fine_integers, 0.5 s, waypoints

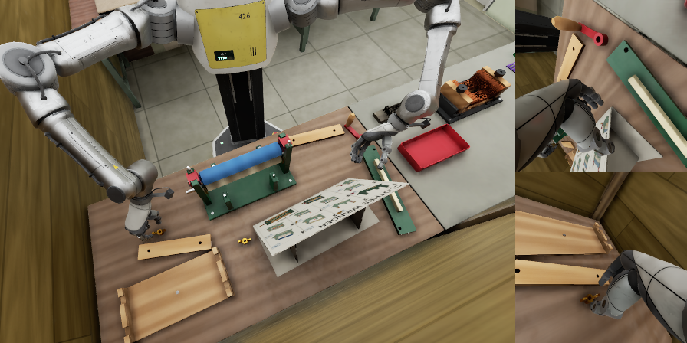R 655 -373 884, 1 0 -100, 83 -55 0, 21, tips 14 25 134, 17 77 136, 6 47 80, -11 43 72. L 547 408 921, 73 -35 -58, 68 43 59, 76, tips 11 -5 134, 25 -97 136, 7 -98 135, -11 -98 131. Base. Camera 896 -8 1687, -44 2 -90, 15 99 -5
65483,-37260,88382,27668,14870,102,2096,1427,2461,13437,1671,7689,13600,647,4663,8004,-1082,4338,7153,54687,40815,92061,12985,17745,2078,7608,1107,-491,13431,2460,-9684,13566,675,-9755,13532,-1138,-9814,13137,0,0,0

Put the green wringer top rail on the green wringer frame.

65470,-37254,88375,27673,14866,99,2088,1468,2458,13445,1657,7683,13600,640,4675,8028,-1082,4343,7224,58126,45277,89997,9134,23660,1572,7586,1080,-505,13430,2456,-9687,13563,672,-9759,13527,-1133,-9808,13099,-10,-24,-4
